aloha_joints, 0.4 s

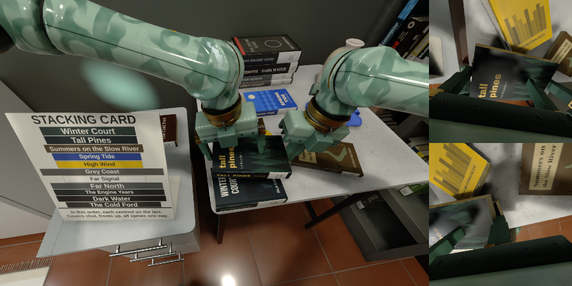R joints 109 42 -91 115 124 -97 94, 486 -128 840, -2 16 -99, 15 -98 -16, 0. L joints 126 21 -107 112 120 -71 117, 469 2 854, 5 -23 -97, 15 -96 24, 110. Torso joints 165. Base. Head 9 52. Camera 225 11 1189, 61 9 -78, 15 -99 0
[2.202, 0.365, -1.872, 1.961, 2.093, -1.244, 2.041, 1.00, 1.904, 0.733, -1.589, 2.015, 2.169, -1.698, 1.641, 0.00, 0.165, 0.000, 0.000, 0.000, 0.150, 0.900]

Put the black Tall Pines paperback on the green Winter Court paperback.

[2.192, 0.315, -1.942, 2.112, 1.853, -1.104, 2.384, 1.00, 1.805, 0.758, -1.588, 2.100, 2.079, -1.644, 1.541, 0.00, 0.165, 0.000, 0.000, 0.000, 0.149, 0.900]
